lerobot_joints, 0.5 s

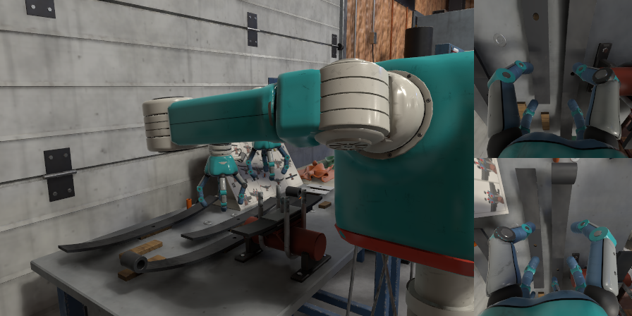R joints 96 28 -84 76 -84 88 104, 501 -67 153, 1 -11 -99, -80 60 -7, 73, tips 0 -43 123, 43 0 123, 0 43 123, -43 0 123. L joints 80 34 -72 82 -95 87 -64, 506 110 103, -1 -1 -100, -60 -80 1, 80, tips 0 47 123, 46 0 123, 0 -47 123, -46 0 123. Torso joints 430. Base. Camera -201 705 381, 72 -67 -17, -68 -73 -3
{"right_j1.pos": 95.8, "right_j2.pos": 27.9, "right_j3.pos": -83.7, "right_j4.pos": 76.3, "right_j5.pos": -83.6, "right_j6.pos": 87.7, "right_j7.pos": 103.7, "right_grip.pos": 58, "right_thumb_x.pos": 0.0, "right_thumb_y.pos": -43.3, "right_thumb_z.pos": 123.3, "right_index_x.pos": 43.4, "right_index_y.pos": 0.0, "right_index_z.pos": 123.0, "right_middle_x.pos": 0.0, "right_middle_y.pos": 43.1, "right_middle_z.pos": 122.9, "right_ring_x.pos": -42.9, "right_ring_y.pos": 0.0, "right_ring_z.pos": 122.9, "left_j1.pos": 80.2, "left_j2.pos": 34.4, "left_j3.pos": -71.8, "left_j4.pos": 82.0, "left_j5.pos": -94.8, "left_j6.pos": 87.4, "left_j7.pos": -64.3, "left_grip.pos": 63, "left_thumb_x.pos": 0.0, "left_thumb_y.pos": 46.6, "left_thumb_z.pos": 123.0, "left_index_x.pos": 46.5, "left_index_y.pos": 0.0, "left_index_z.pos": 122.9, "left_middle_x.pos": 0.0, "left_middle_y.pos": -46.8, "left_middle_z.pos": 123.1, "left_ring_x.pos": -46.1, "left_ring_y.pos": 0.0, "left_ring_z.pos": 123.2, "t1.pos": 430.0, "forward.pos": 0.0, "left.pos": 0.0, "turn_left.pos": 0.0}

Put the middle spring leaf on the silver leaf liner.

{"right_j1.pos": 89.0, "right_j2.pos": 27.0, "right_j3.pos": -87.7, "right_j4.pos": 60.7, "right_j5.pos": -88.6, "right_j6.pos": 82.9, "right_j7.pos": 88.4, "right_grip.pos": 58, "right_thumb_x.pos": 0.0, "right_thumb_y.pos": -43.5, "right_thumb_z.pos": 123.3, "right_index_x.pos": 43.6, "right_index_y.pos": 0.0, "right_index_z.pos": 123.0, "right_middle_x.pos": 0.0, "right_middle_y.pos": 43.0, "right_middle_z.pos": 122.9, "right_ring_x.pos": -43.2, "right_ring_y.pos": 0.0, "right_ring_z.pos": 122.9, "left_j1.pos": 82.4, "left_j2.pos": 17.9, "left_j3.pos": -73.8, "left_j4.pos": 58.1, "left_j5.pos": -96.5, "left_j6.pos": 83.9, "left_j7.pos": -71.5, "left_grip.pos": 64, "left_thumb_x.pos": 0.0, "left_thumb_y.pos": 46.8, "left_thumb_z.pos": 123.0, "left_index_x.pos": 46.8, "left_index_y.pos": 0.0, "left_index_z.pos": 122.9, "left_middle_x.pos": 0.0, "left_middle_y.pos": -47.1, "left_middle_z.pos": 123.1, "left_ring_x.pos": -46.4, "left_ring_y.pos": 0.0, "left_ring_z.pos": 123.2, "t1.pos": 430.0, "forward.pos": 0.0, "left.pos": 0.0, "turn_left.pos": 0.0}
